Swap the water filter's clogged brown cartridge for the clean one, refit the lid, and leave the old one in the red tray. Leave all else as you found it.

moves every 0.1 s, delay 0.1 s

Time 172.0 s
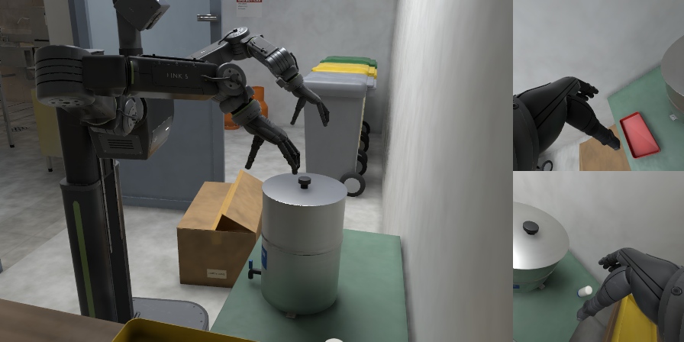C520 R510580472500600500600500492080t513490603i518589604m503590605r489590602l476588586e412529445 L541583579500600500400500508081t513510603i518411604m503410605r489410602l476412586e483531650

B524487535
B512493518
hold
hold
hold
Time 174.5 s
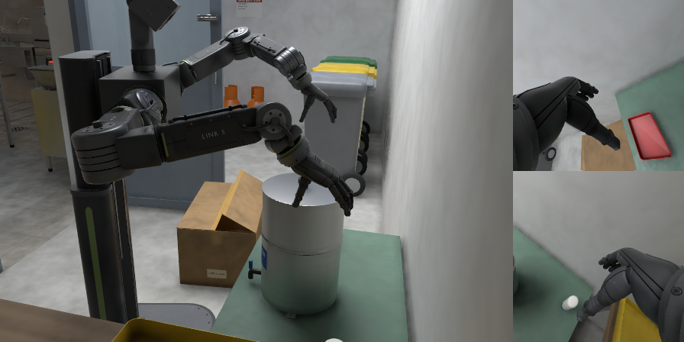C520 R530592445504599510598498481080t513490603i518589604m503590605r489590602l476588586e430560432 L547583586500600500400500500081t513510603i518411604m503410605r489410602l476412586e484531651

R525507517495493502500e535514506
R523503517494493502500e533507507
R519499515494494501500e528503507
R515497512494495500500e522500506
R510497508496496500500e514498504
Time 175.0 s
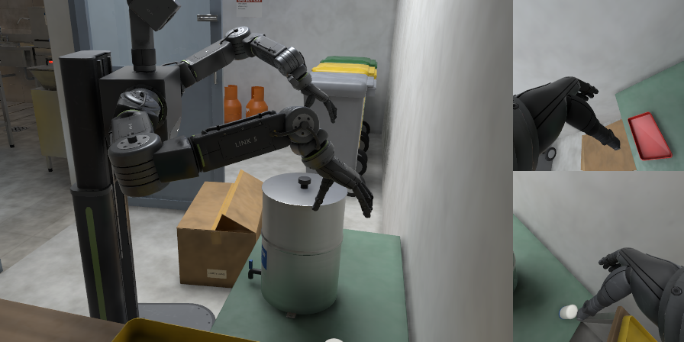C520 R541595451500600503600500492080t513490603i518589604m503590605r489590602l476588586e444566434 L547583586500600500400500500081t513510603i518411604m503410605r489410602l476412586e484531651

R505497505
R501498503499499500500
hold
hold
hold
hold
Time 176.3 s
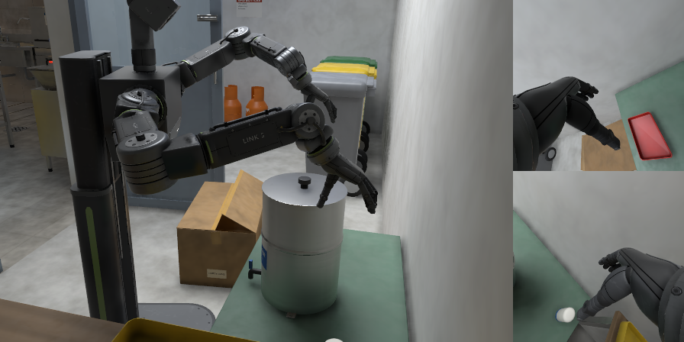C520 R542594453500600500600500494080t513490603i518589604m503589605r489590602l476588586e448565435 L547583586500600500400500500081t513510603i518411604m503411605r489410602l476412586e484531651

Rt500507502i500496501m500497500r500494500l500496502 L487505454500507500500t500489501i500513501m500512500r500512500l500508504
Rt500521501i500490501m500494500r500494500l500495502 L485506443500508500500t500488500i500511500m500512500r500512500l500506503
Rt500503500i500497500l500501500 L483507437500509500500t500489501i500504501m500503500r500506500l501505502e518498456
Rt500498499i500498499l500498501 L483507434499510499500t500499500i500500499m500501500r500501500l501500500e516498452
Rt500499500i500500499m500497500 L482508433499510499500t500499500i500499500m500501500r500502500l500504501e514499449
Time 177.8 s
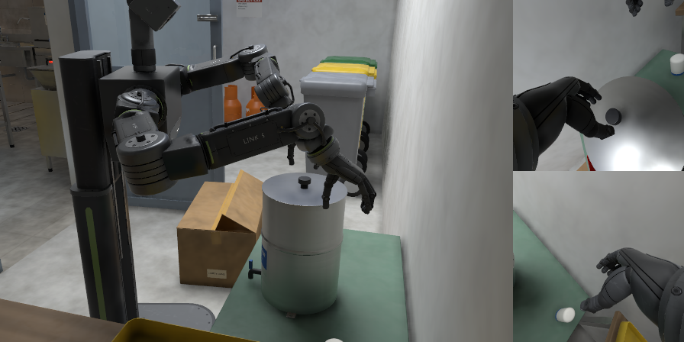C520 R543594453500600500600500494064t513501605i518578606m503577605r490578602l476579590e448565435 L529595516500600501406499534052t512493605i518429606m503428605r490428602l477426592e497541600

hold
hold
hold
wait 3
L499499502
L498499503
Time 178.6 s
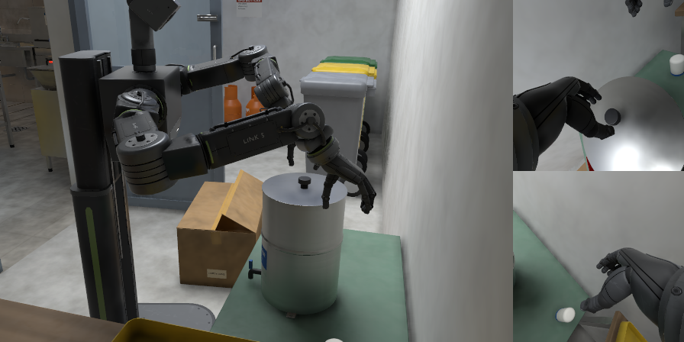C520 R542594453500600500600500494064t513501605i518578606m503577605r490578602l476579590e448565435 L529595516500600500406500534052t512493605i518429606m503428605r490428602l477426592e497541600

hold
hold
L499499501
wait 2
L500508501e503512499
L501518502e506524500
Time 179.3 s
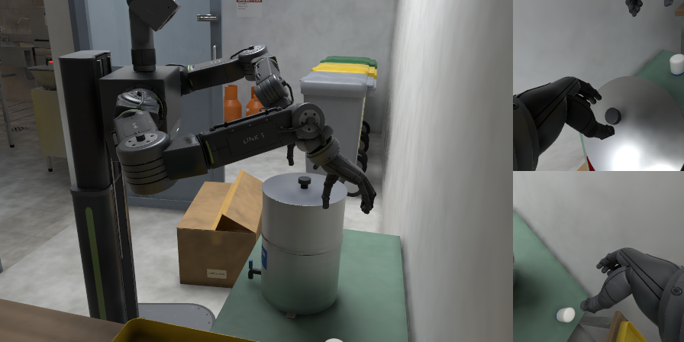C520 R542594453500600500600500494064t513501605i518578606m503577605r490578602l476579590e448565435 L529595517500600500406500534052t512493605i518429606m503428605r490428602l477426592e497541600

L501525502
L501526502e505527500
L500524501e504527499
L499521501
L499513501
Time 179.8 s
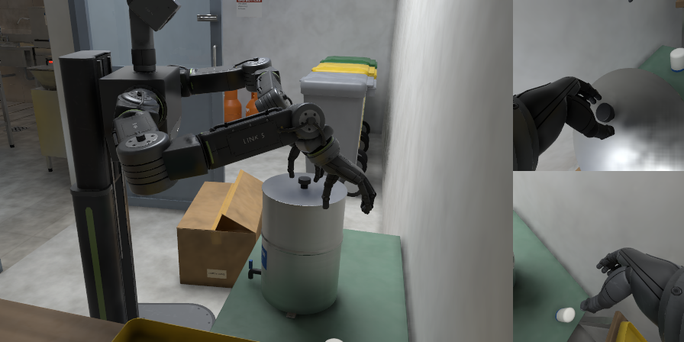C520 R543594453500600500600500494064t513501605i518578606m503577605r490578602l476579590e448565435 L530605517500600500406500534052t512493605i518429606m503428605r490428602l477426592e499552601

hold
L499501501
hold
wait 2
Lt500495500i500504500m500506500r500506500l500506500
Lt500489500i500510500m500511500r500511500l500512500
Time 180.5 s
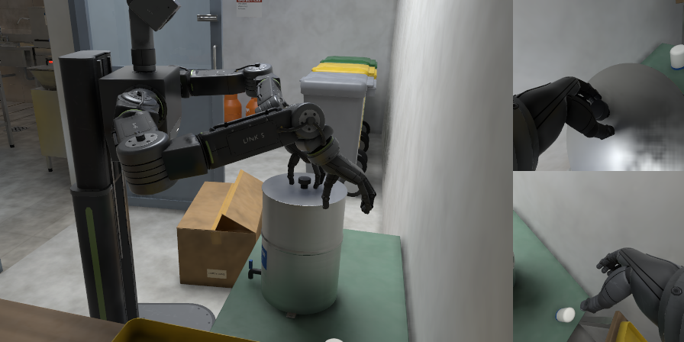C520 R542594453500600500600500494064t513501605i518578606m503577605r490578602l476579590e448565435 L530608517500600500406500534052t512493605i518429606m503428605r490428602l477426592e500555601

Lt500489500i500511500m500512500r500512500l500512500
Lt500489500i500512500m500512500r500512500l500512500
Lt500490500i500507500m500505500r500505500l500505500
Lt500496500i500502500m500506500r500505500l500504500
Lt501493498i500507498m500502499r500506500l500505500
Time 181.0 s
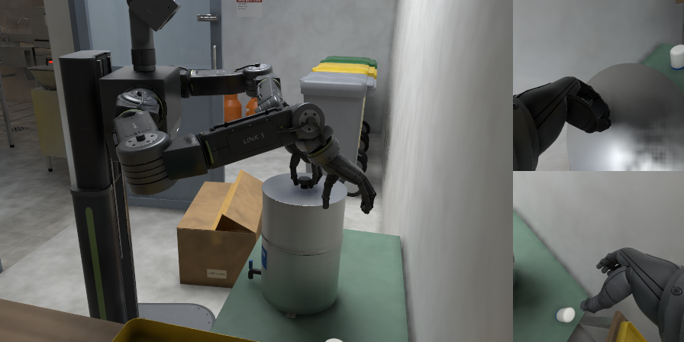C520 R542594453500600500600500494064t513501605i518578606m503577605r490578602l476579590e448565435 L530608517500600500406500534025t512480605i518441606m503443606r490443602l477443592e500555601

Lt503477491i499516495m500506497
Lt505465483i499522492m500509496
Lt504467484
L498494501t504469485i499524491m501509497r500502500l500501500
L498487501t504471486
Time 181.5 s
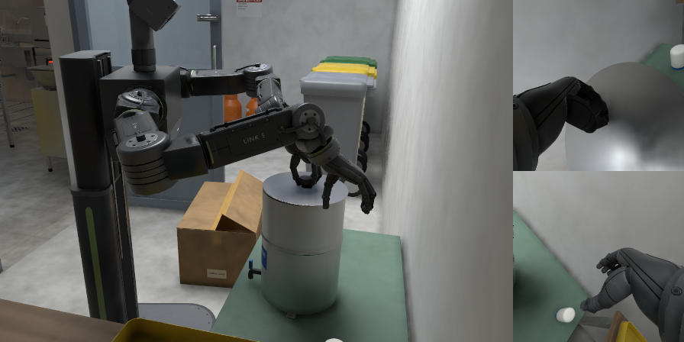C520 R543594453500600500600500494064t513501605i518578606m503577605r490578602l476579590e448565435 L530608517500600500406500534016t513473603i518443605m503446604r490449602l477448592e500555601

L499478502t503473488i498521493l500501500
L501470505t503476490i497519494m500508497
L506471518t503479492i498518495e499480514
L515479538500499500500t503481493i499517495m500506498e499478532
R497499509500501500500 L523488556t502483494i499515495e500485546
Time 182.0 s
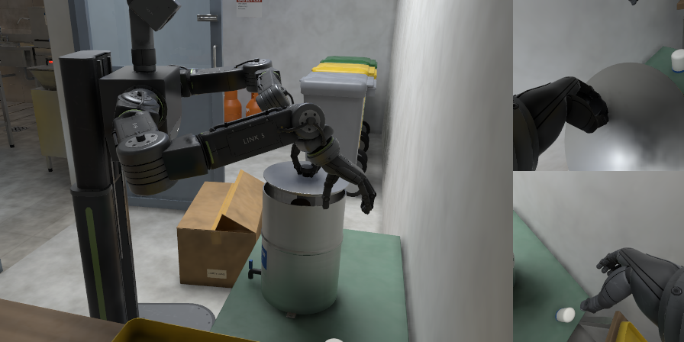C520 R542594453500600500600500494064t513501605i518578606m503577605r490578602l476579590e448565435 L530600519500600500406500534016t513474603i518443605m503446605r490451602l477449592e500550603

R494500524500504500500 L528494567500498500500t502485495i498514496m501505498e499495554
R491501541500506500500 L529497570t501486496i498513497m501504499e496500557
R488503555499509500500 L529498570500498500500e493503554
R486503564500510500500 L529497569t501484495e490503551
R485503568500511500500e526498510 L529497568500498500500t502484495
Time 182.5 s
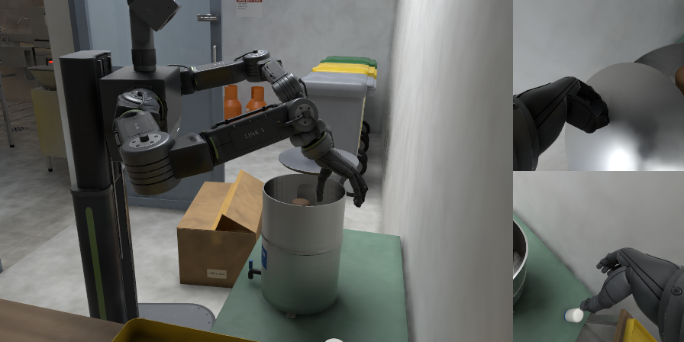C520 R540595465500600500599500488064t513501605i518578606m503577605r490578602l476579590e450566436 L543597546500600500405500532018t513476604i518444605m503447605r490451602l477449592e499547627

R485503570500510500500e532479514 L528497568t501485496i500511497m500503499e487509544
R484503572500510500500 L528498569t501486496
R484503571500511500500e540445527 L529498570500498500500
R484503568500511500500e542437538 L529497570
R485503559500511500500e538440543 L529497570
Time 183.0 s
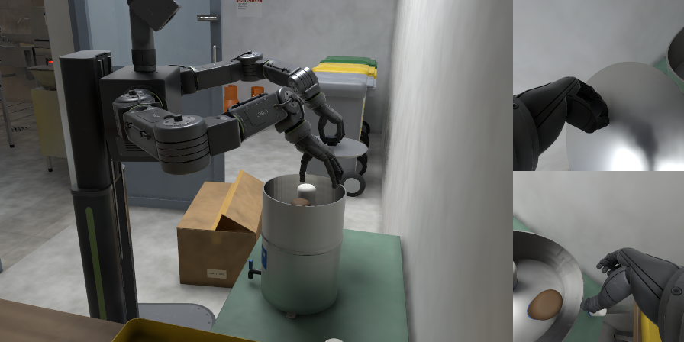C520 R534597497500600500596500472064t513501605i518578606m503577605r490578602l476579590e464556443 L557597576500600500405500530018t512476604i518444605m503447605r490451602l477449592e493551647

R487502548500509500500e532454543 L529497569500498499500
R491501535500506500500e523469534 L529497569
R494501519500503501500e513484520 L529497569501498499500
R497500507 L528497568
L528497565501498500500
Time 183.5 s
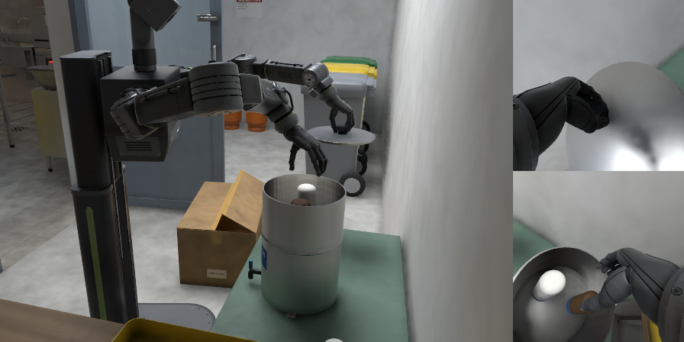C520 R530598517501600499592499460064t513501605i518578606m503577605r490578602l476579590e477537458 L571597607500600499404500528018t512476604i518444605m503447605r490451602l477449592e487554658

L525497559
L521497549
L514498536500499499500
L507498519
hold
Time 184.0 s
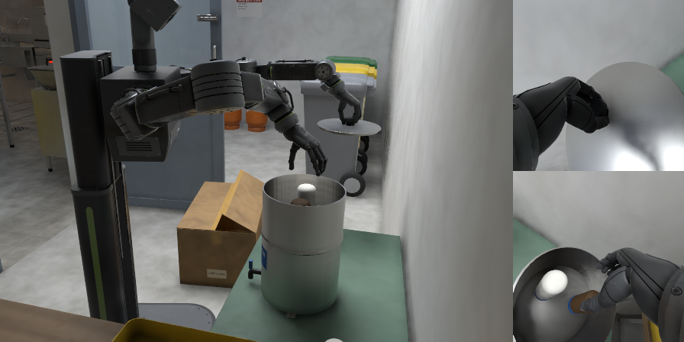C520 R530598517500600500592500460064t513501605i518578606m503577605r490578602l476579590e477536459 L582596633499600499404500526018t512476604i518444605m503447605r490451602l477449592e487557657

hold
Lt503485496
hold
L498498499
hold
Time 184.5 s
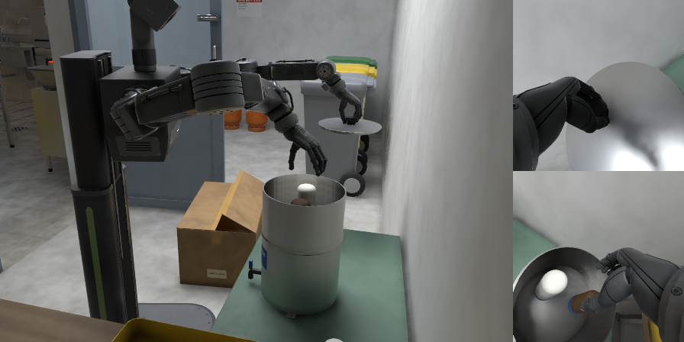C520 R530598517500600500592500460064t513501605i518578606m503577605r490578602l476579590e477537459 L583596634500600500403500526018t513476604i518444605m503447605r490451602l477449592e488557657

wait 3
L498497498
R498500499 L498497497
Lt502486496
hold
R499499499
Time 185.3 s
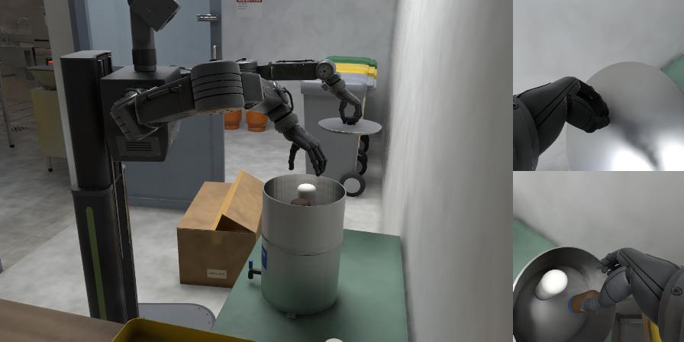C520 R530598517500600500592500460064t513501605i518578606m503577605r490578602l476579590e477537459 L583596634500600500403500526018t513476604i518444605m503447605r490451602l477449592e488557657

hold
R499499499i500499500m500498500r500499500l501496502
R496503490t500504500i500496500m500496500r500495500e494497495
R493507479e486493489
R490513469i500497500e480494484 Li498512496m501503498
R489518466t500506500i500497500m500498500e479502480
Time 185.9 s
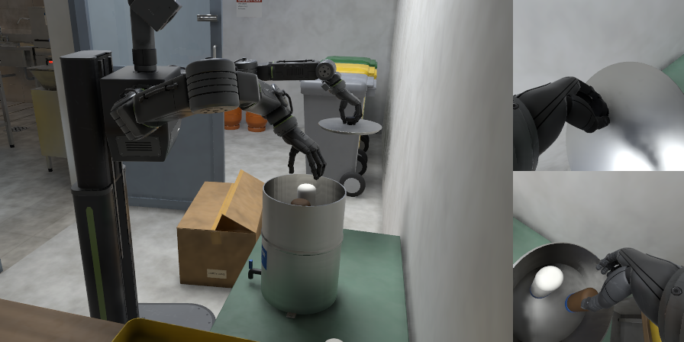C520 R529600513500600500592500460057t513504605i518574606m503574605r490574602l477575591e475536457 L583596634500600499403500526018t513476604i518444605m503447605r490451602l477449592e488557657

R491525474t500499500i500499500m500499500e488511484
R494532485t500505500i500498500m500498500e499515492 Lt501482494i500513496
R497536494t500499500i500501500m500501500e508516500 Lt501479493i500515496m500504499
R498536498500501500500m500501500e512515504 Lt501479492i500515495m500505498
R499526500500508499500i500501500m500501500
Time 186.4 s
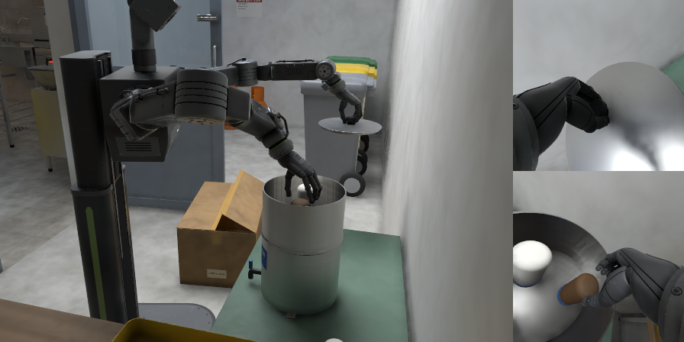C520 R526613504500600500592500460053t513507605i518573606m503573605r490574602l477575592e470539451 L583596633500600500403500526018t512476604i518445605m504446605r490451602l477449592e488557657

R498514500500518499500 Lt503481493
R498504500500532500500e525489530
R499500500500544500500e530475545
R499499500499552500500e531465559
R499499500499556500500l499500500e527467562
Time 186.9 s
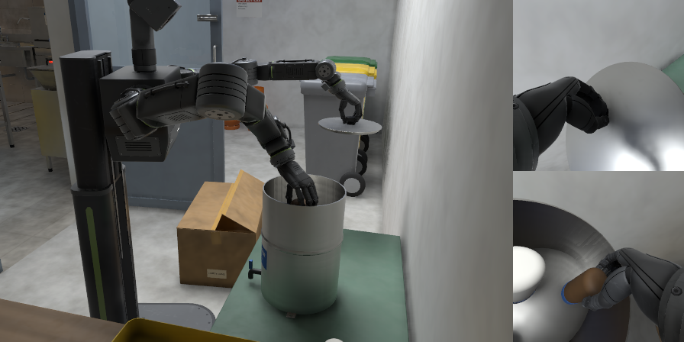C520 R526619504500600501568501426054t513506605i518573606m503573605r490574602l478575592e479538460 L583596633500600500403500526017t512476603i518445605m504447605r490451602l477449592e488557657

R499499500499557500500e522475560
R499500499499556499500e518484553
R499500500499541499500e512491539
R499500499500522500500e506494524
hold
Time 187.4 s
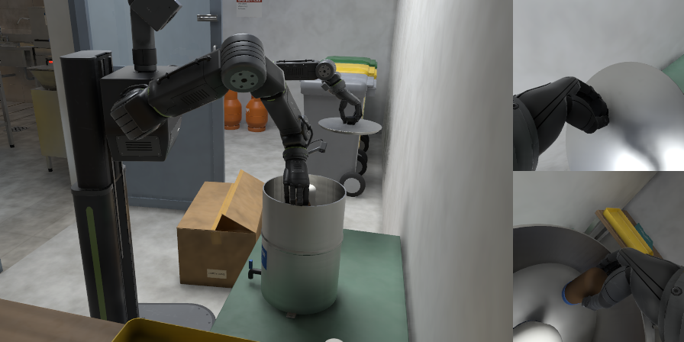C520 R526619504500600500497500400054t513506605i518573606m504573605r490573602l477575592e488528484 L583596634500600499403500526017t512476603i518445605m504447605r490451602l477449592e488557657

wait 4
L498498499
hold
hold
Rt500503500i500496500m500496500r500496500l500495500
Rt500508500i500491500m500490500r500490500l500490500
Rt500502500i500499500m500499500r500495500l500496500
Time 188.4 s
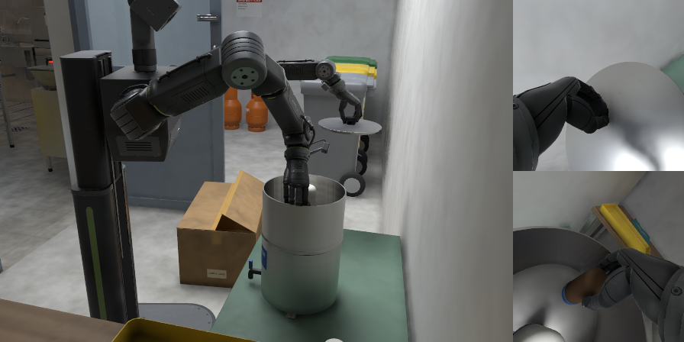C520 R526619504500600500494500400053t513506605i518572606m503572605r490573602l477573592e489527486 L583596634500600500403500526017t512476603i518445605m504447605r490451602l477449592e488557657

Rt501516498i500493499m500497499r500496500l500498500
Rt502533492i500485498m500493498
Rt504544483i499477495m500488497
R499499498500498500500t504542484
R499499497500493499500t504543482i499473493m501484496r500496500l500496500
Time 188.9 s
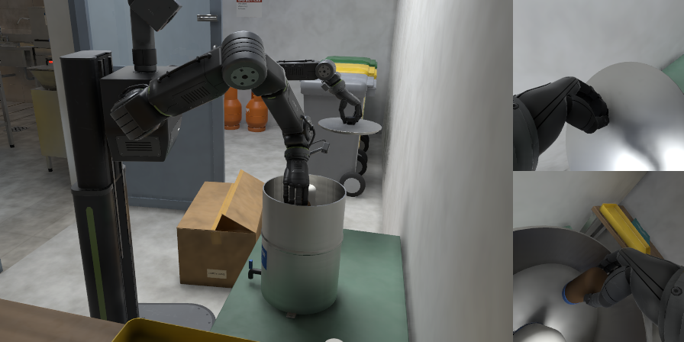C520 R526619505500600500494500400043t513512604i518569605m503568605r490565602l477567592e489527486 L583596634500600499403500526017t512476603i518445605m504447605r490451602l477449592e488557657

R498499497500486499500m501483496l500495500
R498499497500477500500t503541484i500474494m501484497
R499499497500467500500t501538486i500476495m501486497
R500499497500452500500t496534489i500480496m502489498e487498472
R501499498500440500500t493530491i500483497m502491498e481505456
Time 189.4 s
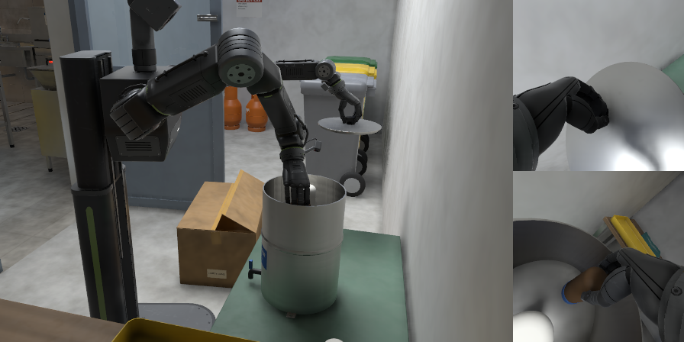C520 R526619504500600500519500402042t519512605i517568605m502566605r490562602l477563592e487525483 L583596634500600499403500526017t512476603i518445605m504447605r490451602l477449592e488557657

R500499499500433500500t492526494i501486498m502493499e474515440
R499499499500431500500t494524495e465532426
R498498499501430499500t498523495i500488498e455550419
R498498499501431499500t500523495m501492498e448561423
R498498498501431499500t502528494i499486498m501490498e448561439
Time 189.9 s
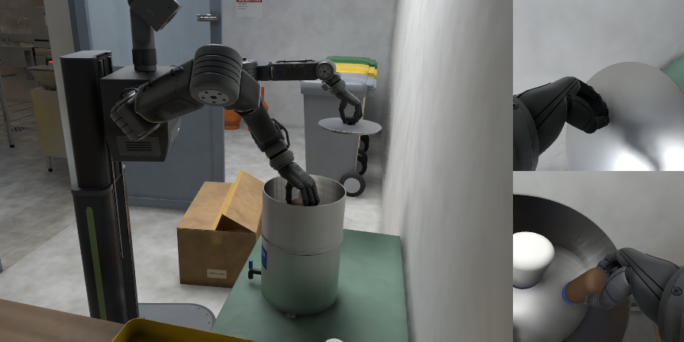C520 R526619505498600500592501461044t511511604i518567605m503567605r490562602l477563592e474534457 L583596634500600499403500526017t512476603i518445605m504447605r490451602l477449592e488557657

R498498497501433499500t503536489i499481496m501488497e456547459
R499498497501437499500t504540487i499478496m500486497
R500497498501442498500i499478495e486518489
R500497498501444499500t503538487i498477495
R501497499502445499500t503536488i498478496
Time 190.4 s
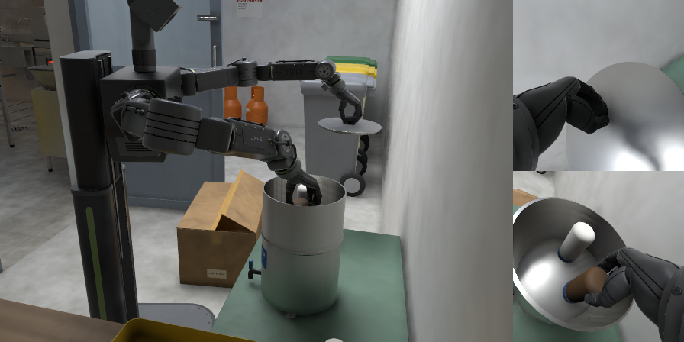C520 R526619504499600498583502556043t512512605i519568605m503568605r490562602l477563592e457551440 L583596634500600500403500526017t512476603i518445605m504447605r490451602l477449592e488557657

R501497499502443500500t502533490i498479496m501486497
R500497499502439500500t501530491i499480496m501487497 Lt504481494i498515495
R500497500501434500500t500529492i499480497m501488497
R500496500501432500500t499528492i499481497e543508530
R500496501501440500500e541503532
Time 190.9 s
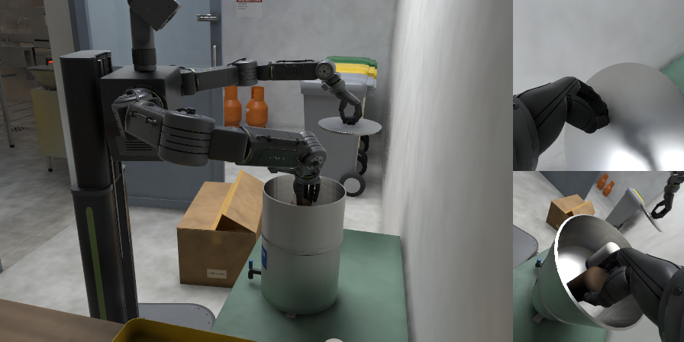C520 R526619504500600499507501600043t514513605i518569605m503569605r490562602l477563592e465557444 L583596634500600500403500526017t514476604i517445605m503447604r490451602l477449592e488557657

R499496501501462500500m501487497
R499496501501482500500t500529491i499480496
Lt500480494i500514496
hold
Rt500531491
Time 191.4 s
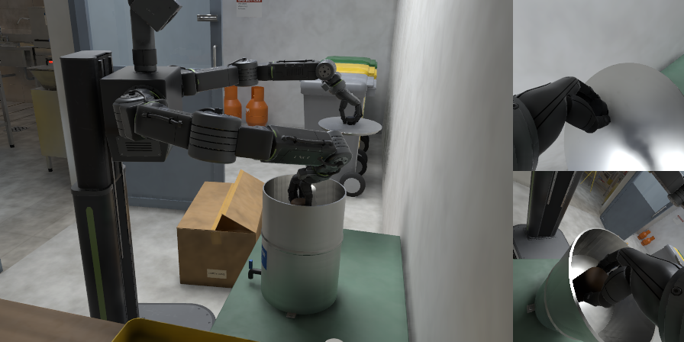C520 R526619504500600500453500589043t513513605i518569605m503569605r490562602l477563592e476558451 L583596633500600500403500526017t514476604i516445605m503448604r490451602l477449592e488557657

Lt500482494m501504499
hold
Lt501483494i500513496
Lt501484495m500504498
R499496500500501500500t499519496i499488498m500492498
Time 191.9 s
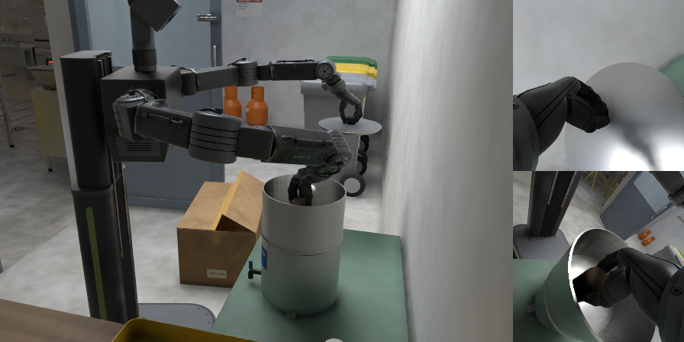C520 R526619504500600500453500588043t514513605i518569605m504569605r490562602l477563592e476558452 L583596633500600500403500526018t513476604i517445605m504447605r490451602l477449592e488557657

R499495500500505500500t500503500i500498500m500499500
R499494500500511500500t500499500i500501500m500501500r500501500l500501500 Lt501482494
R499493500500519500500t500499500i500501500m500501500r500502500l500502500
R498495500500531500500t500499500i500501500m500502500r500503500l500503500 Li500514496
R498498499499548500500t501498500i500502500m500503500r500503500l500503500e472495479 Lt501481494
